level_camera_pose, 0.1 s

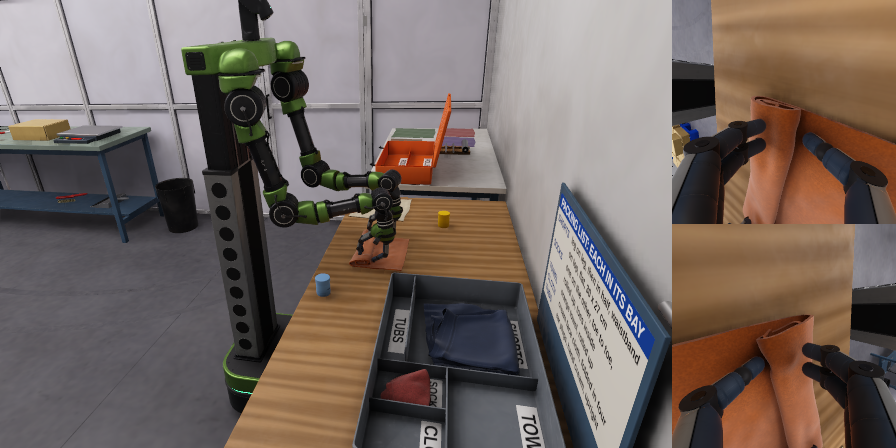R 84 811 1447, -48 86 18, -82 -51 27, 40, tips 0 -30 145, 12 28 147, -12 27 146. L 132 811 1630, -51 86 6, 85 51 -12, 39, tips 0 29 146, 12 -28 147, -12 -27 147. Base. Camera 849, -2 42 91, 100 5 0
R521703612452586518418449527040t500500500i500500500m500500500 L533703658449586506585551488039t500500500i500500500m500500500 B500500500

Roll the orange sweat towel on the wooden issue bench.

R522703612467594513411465529041m500502500 L534703657465594503593535487040i500499500m500498500
